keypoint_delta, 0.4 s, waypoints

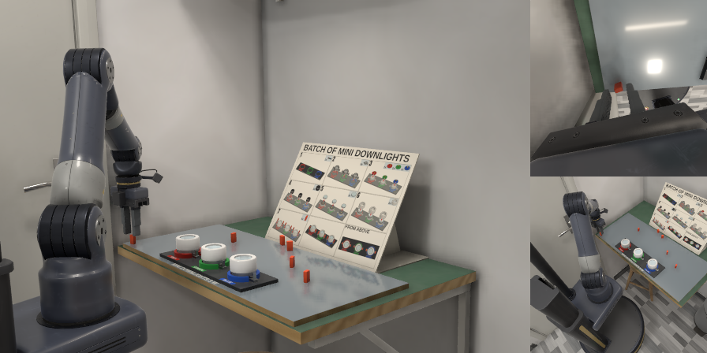R -376 403 1649, 0 100 0, 75 0 -66, 30. Base. Camera 453, 0 16 99, 100 3 0

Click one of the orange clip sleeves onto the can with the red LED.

R500517499500500500501500501 B500500500
